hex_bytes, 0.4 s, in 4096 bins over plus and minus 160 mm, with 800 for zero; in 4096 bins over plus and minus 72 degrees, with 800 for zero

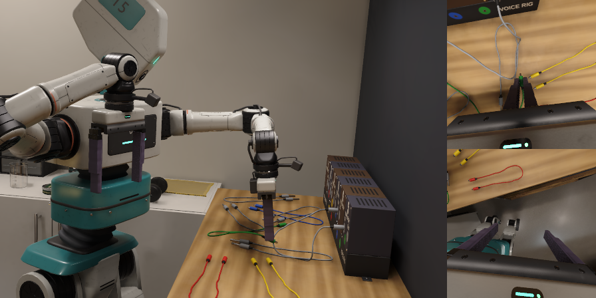R -223 308 1198, 0 100 0, -50 0 -87, 128. L 156 487 1412, 12 99 -1, -10 0 -99, 11. Base. Camera 552, 1 18 98, 100 -6 0

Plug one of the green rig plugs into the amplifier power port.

800800800800800800000AAA89F68A800989801FFF800800800
